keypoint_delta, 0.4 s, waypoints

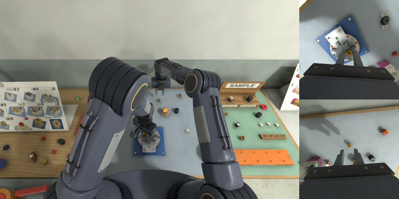R 65 699 595, 0 100 1, 100 0 0, 30. L -25 713 328, 0 100 0, -81 0 59, 25. Base. Head 0 52. Camera 1590, 0 79 61, 100 0 0

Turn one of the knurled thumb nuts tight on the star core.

R500500500499500500499500500 L500500500513499490488499510 B500500500
